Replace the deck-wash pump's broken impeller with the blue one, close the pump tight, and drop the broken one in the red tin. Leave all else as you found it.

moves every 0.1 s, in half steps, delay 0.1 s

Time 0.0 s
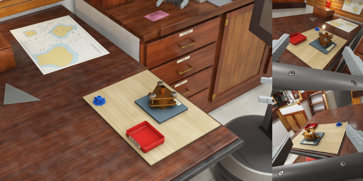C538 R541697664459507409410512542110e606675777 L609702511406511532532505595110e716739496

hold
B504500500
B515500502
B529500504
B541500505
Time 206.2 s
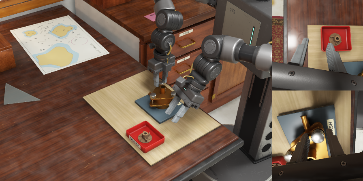C538 R528743573500600500571500570035e518648628 L532723497449583477460500591037e610649473

R500500500500382500500
R501500501500382500500
R501498501500380500500e515476495
R500498500500382500500
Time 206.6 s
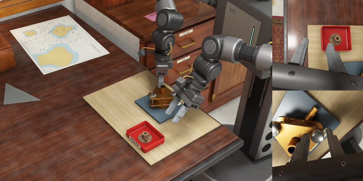C538 R528743573500600500491500600035e521644627 L532723497449583477460500591037e610649473

R500500500500382500500
R500500500500382500500e518478495
R500500500499384499500
R500498500499382499500
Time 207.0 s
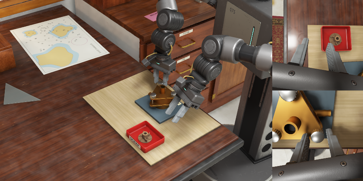C538 R528743573500600501417499557035e524639625 L532723497449583477460500591037e610650473

R499498501499380501500e507490498
R499500501499380501500
R500500500500382500500e497502500
R500500500500380500500
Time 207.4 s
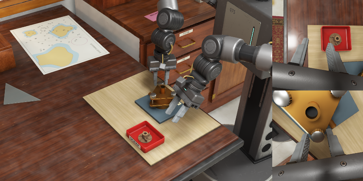C538 R528743573500600500404500472035e527636625 L532723497449583477460500591037e610649473

R500500500500380500500e499502501
R500500500500382500500
R500500500500382500500e499502501
R500498500500382500500
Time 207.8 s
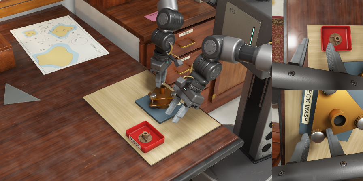C538 R528743573500600500461500408035e527636625 L532723497449583477460500591037e610650473

R501500501500388500500
R501500501500430500500
R501500501500476500500
hold
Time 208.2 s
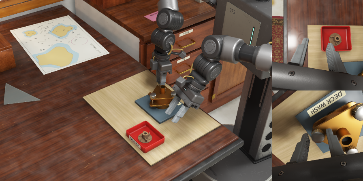C538 R528743573500600500533500406035e528635624 L532723497449583477460500591037e610650473

hold
R500500500500550500480
R500500500500598500500
R500500500500618500500
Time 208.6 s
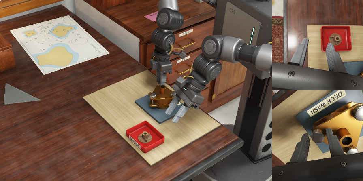C538 R528743573500600500522500402035e528635624 L532723497449583477460500591037e610650473

R500500500500620500500
R499500501500620500500
R499500501500620500500
R499500501500618500500
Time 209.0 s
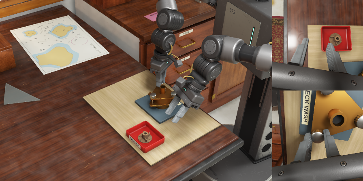C538 R528743573500600500439500421025e523640626 L532723496449583477460500591037e610650473

R500500503500618500500e487518505
R500500503500620500500
R500500503501620499500
R500500503501618499500
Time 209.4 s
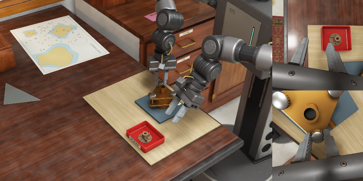C538 R528743573499600500400499498025e520645628 L532723496449583477460500591037e610650473

R500500503500618500500e487520505
R500500503500618500500
R501500501499618499500
R503500503499618499500e490518505
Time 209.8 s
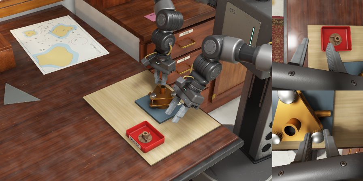C538 R528743573499600500435499576025e517650629 L532723496449583477460500591037e610649473

R501500501500618497500
R501500501500620497500e497506500
R501500501500618500500e500498500
R501500501500618500500
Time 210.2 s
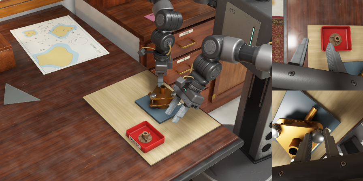C538 R528743573500600500518500598025e515653629 L532723497449583477460500591037e610649473

R501500501500620500500e501500499
R503500500500620500500e503494500
R503500500500618500500e501494501
R501500499500618500500e500498500
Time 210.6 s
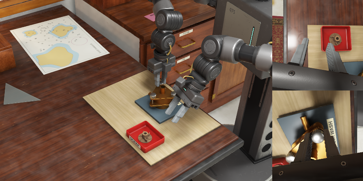C538 R528743573499600500588500548024e515653629 L532723497449583477460500591037e610650473

R500500500499618499500
R500500500499618499500e494512503
R500500500500602500510e503494500
R500500500500522500500
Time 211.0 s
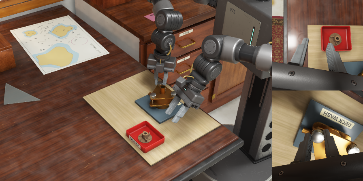C538 R528743573500600500593500463024e515654629 L532723497449583477460500591037e610649473

R500500500500432500500e510478498
R500500500500390500500
R500498500500382500500
R500498500500382500500e513476495
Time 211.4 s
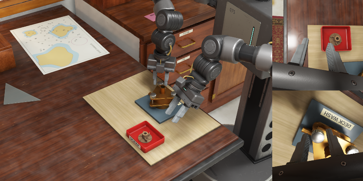C538 R528744573500600500599500488034e517650629 L532723497449583477460500591037e610650473

R500500500500380500500
R500500500500382500500
R501500501500382500500e515478495
R500500500500382500500
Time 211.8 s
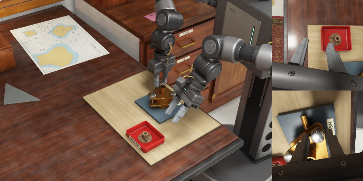C538 R528744573500600500572500570034e519646628 L532723497449583477460500591037e610649473

R500498500500380500500
R500498500499382501500e517476494
R501500501499382501500
R500500500500380500500
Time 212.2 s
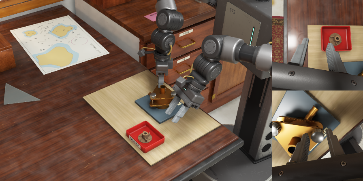C538 R528743573500600500492500600034e523641626 L532723497449583477460500591037e610649473

R500500500500382500500e519478491
R499500501500382500500e515482495
R500498500500384500500e504496498
R500500500500380500500e499500501
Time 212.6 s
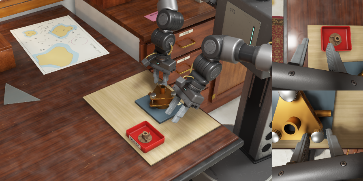C538 R528744573500600500418500557034e526637625 L532723497449583477460500591037e610649473

R500500500500382500500e499500501
R500500500500382500500
R500500500500382500500e499498504
R500500500500382500500
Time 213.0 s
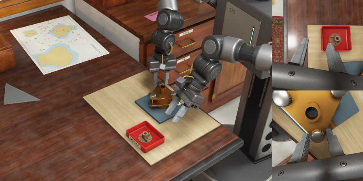C538 R528744573500600500404500471034e527636624 L532723497449583477460500591037e610650473

R500500500500382500500e497502503
R500498500500382500500
R500500500500382500500e496502504
R500500500500380500500
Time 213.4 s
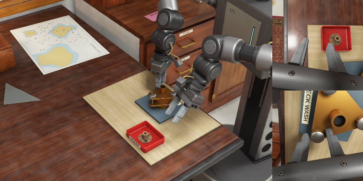C538 R528744573500600500461500408034e527636624 L532723497449583477460500591037e610650473

R501500501500398500481
R500498500500478500500
R501500501500566500500
R499502501500612500500
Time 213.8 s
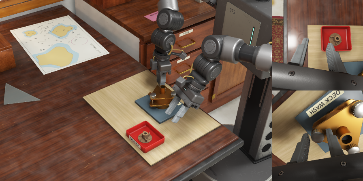C538 R528743573500600500519500402028e527636624 L532723497449583477460500591037e610650473

R499502501500620500500
R499502501500622500500
R499502501500622500500e482520508
R499502501499620499500
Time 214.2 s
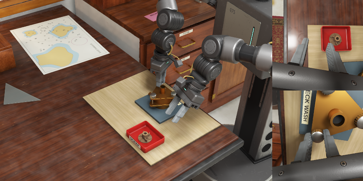C538 R528743573499600500439500421024e523641626 L532723497449583477460500591037e610650473

R500502503499618499500
R500502503500620500500
R500502503501618499500e489520503
R500502503501618499500
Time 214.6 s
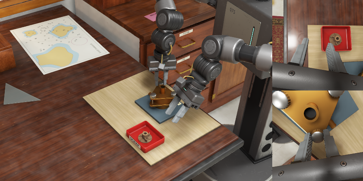C538 R528743573499600500400499498024e519645628 L532723497449583477460500591037e610649473

R501502501500620500500
R501502501500620500500
R501502501501618499500e489520503
R501502501500620497500
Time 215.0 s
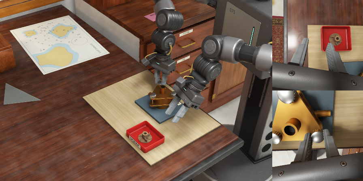C538 R528743573499600500435500576024e517650629 L532723497449583477460500591037e610650473

R501502501500618500500
R501502501500616500500e499506499
R501502501499618499500e501496501
R501502501500620500500
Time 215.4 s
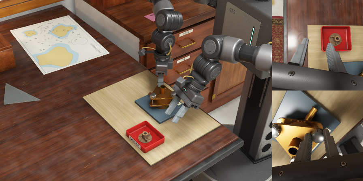C538 R528743573499600500517500599024e515653629 L532723497449583477460500591037e610649473

R501502501500620500500e500500500
R501502501499620499500
R501502501499618499500e499506499
R500502500500618500500e501496499
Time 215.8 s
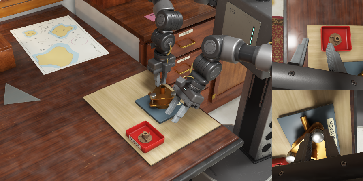C538 R528743573499600500588501548024e515653629 L532723497449583477460500591037e610649473

R500502500501620499500
R500502500500618500500e494514500
R500502500499610499500e501498501
R500502500499572499500
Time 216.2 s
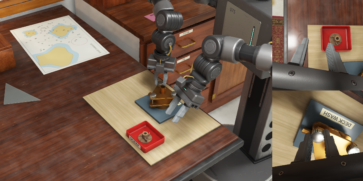C538 R528744573499600500593501464024e515655629 L532723497449583477460500591037e610649473

hold
R500502500500504500500
hold
hold
